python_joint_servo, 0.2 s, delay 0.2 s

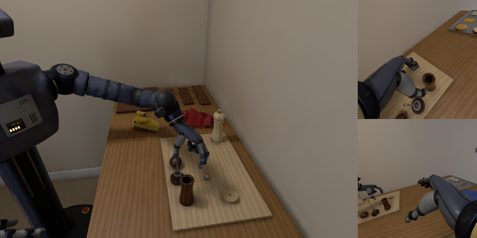R joints 39 60 -18 108 -87 44 -147, 573 -229 1170, 20 81 -56, 93 2 36, 96, tips 15 -12 123, 21 106 124, 4 106 125, -13 107 122, -28 104 102. L joints 61 40 -46 90 49 -75 58, 674 209 1028, 10 -36 -93, -96 -26 0, 67, tips 15 -7 125, 24 -90 126, 6 -89 125, -10 -40 66, -22 -39 59. Torso joints 704. Base. Camera 929 -285 1537, -43 74 -52, 86 50 -1
right.servo_j([0.677, 1.055, -0.316, 1.885, -1.514, 0.771, -2.572])
right.gripper.move(0.096)
right.move_thumb(0.015, -0.012, 0.123)
right.move_index(0.021, 0.106, 0.124)
right.move_middle(0.004, 0.106, 0.125)
right.move_ring(-0.013, 0.107, 0.122)
right.move_little(-0.028, 0.104, 0.102)
left.servo_j([1.068, 0.690, -0.798, 1.570, 0.849, -1.301, 1.019])
left.gripper.move(0.067)
left.move_thumb(0.015, -0.007, 0.125)
left.move_index(0.024, -0.090, 0.126)
left.move_middle(0.006, -0.089, 0.125)
left.move_ring(-0.010, -0.040, 0.066)
left.move_little(-0.022, -0.039, 0.059)
torso.move(0.704)
base.move(0.000, 0.000, 0.000)

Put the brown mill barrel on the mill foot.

right.servo_j([0.676, 1.055, -0.315, 1.885, -1.512, 0.770, -2.574])
left.servo_j([1.040, 0.639, -0.826, 1.524, 0.780, -1.257, 1.045])
left.gripper.move(0.068)
left.move_thumb(0.015, -0.005, 0.125)
left.move_index(0.024, -0.088, 0.126)
left.move_middle(0.006, -0.088, 0.125)
left.move_ring(-0.011, -0.040, 0.066)
